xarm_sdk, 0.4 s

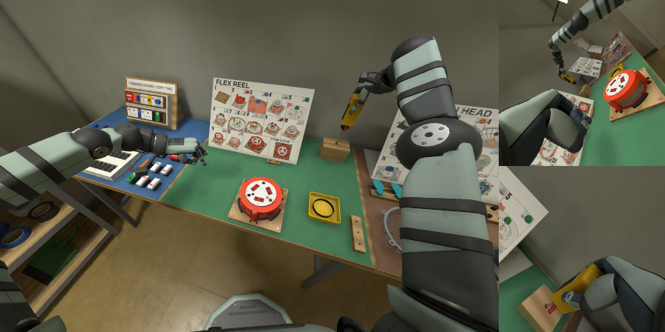R 672 -405 233, 6 15 -99, 97 -25 2, 35, tips 20 18 104, 17 66 105, 2 65 105, -11 62 102. L 512 119 147, 8 -42 -91, -15 89 -43, 0, tips 18 -37 68, 14 -41 105, 5 -36 62, -9 -34 56. Base. Camera 136 -5 520, 69 -4 -72, -6 -100 0
right.set_servo_cartesian([671.9, -404.6, 232.5, 178.9, -9.3, 75.6])
right.set_gripper_position(365)
right.move_thumb(19.9, 18.1, 104.3)
right.move_index(16.5, 66.2, 105.3)
right.move_middle(2.5, 64.5, 105.0)
right.move_ring(-11.4, 62.4, 102.3)
left.set_servo_cartesian([511.5, 119.1, 147.2, -154.8, 0.4, -170.1])
left.set_gripper_position(0)
left.move_thumb(18.1, -37.1, 67.8)
left.move_index(14.4, -40.6, 104.8)
left.move_middle(5.3, -36.5, 62.3)
left.move_ring(-8.7, -34.0, 55.8)
base.move(0.0, 0.0, 0.0)

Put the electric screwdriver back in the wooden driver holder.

right.set_servo_cartesian([672.4, -403.9, 206.6, 178.9, -9.3, 75.6])
right.set_gripper_position(203)
right.move_thumb(18.4, 56.0, 86.4)
right.move_index(16.9, 42.5, 99.6)
right.move_middle(2.7, 53.4, 101.6)
right.move_ring(-11.1, 55.5, 101.0)
left.set_servo_cartesian([511.2, 119.6, 147.3, -154.8, 0.4, -170.1])
left.move_thumb(18.1, -37.2, 67.8)
left.move_index(14.1, -41.1, 105.1)
left.move_middle(5.3, -36.4, 62.2)
left.move_ring(-8.7, -34.0, 55.7)
base.move(0.0, 0.1, 0.0)
